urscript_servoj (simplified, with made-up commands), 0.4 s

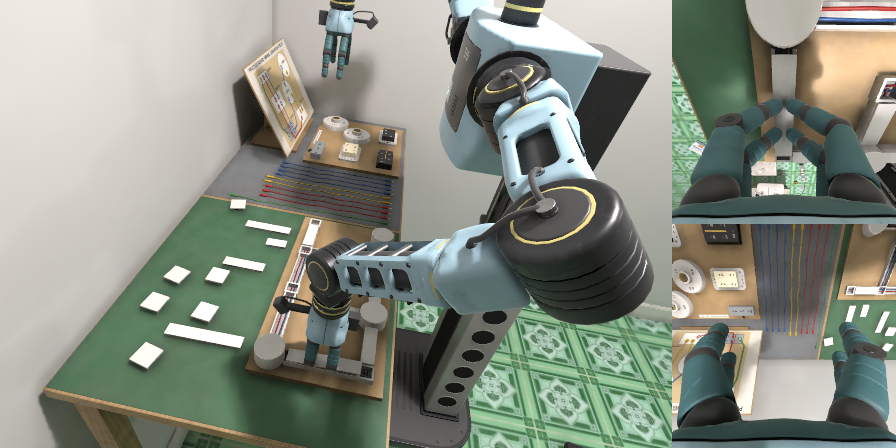R joints -18 128 26 121 -56 75 131, 390 -264 361, 0 0 -100, 0 100 0, 112, tips 19 -66 131, 19 66 131, -19 66 131, -19 -66 131. L joints 53 92 -97 123 -117 53 -51, 280 379 52, 0 0 -100, -2 -100 0, 2, tips 19 9 131, 19 -9 131, -19 -10 131, -19 10 130. Torso joints 812. Base. Camera 261 776 658, 6 -79 -62, -98 -15 10
right: servoj([-0.3072, 2.2410, 0.4546, 2.1107, -0.9815, 1.3112, 2.2905])
right: rq_move(0)
right: set_thumb([0.019, -0.066, 0.131])
right: set_index([0.019, 0.066, 0.131])
right: set_middle([-0.019, 0.066, 0.131])
right: set_ring([-0.019, -0.066, 0.131])
left: servoj([0.9165, 1.6049, -1.6969, 2.1448, -2.0414, 0.9236, -0.8903])
left: rq_move(250)
left: set_thumb([0.019, 0.009, 0.131])
left: set_index([0.019, -0.009, 0.131])
left: set_middle([-0.019, -0.010, 0.131])
left: set_ring([-0.019, 0.010, 0.130])
set_torso([0.812])
set_base([0.000, 0.000, 0.0000])

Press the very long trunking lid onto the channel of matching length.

right: servoj([-0.3141, 2.2478, 0.4594, 2.1057, -0.9783, 1.3095, 2.2906])
left: servoj([0.8956, 1.5671, -1.7112, 2.1004, -2.0604, 0.8915, -0.8802])
left: rq_move(246)
left: set_thumb([0.019, 0.010, 0.131])
left: set_index([0.019, -0.010, 0.131])
left: set_ring([-0.019, 0.010, 0.131])
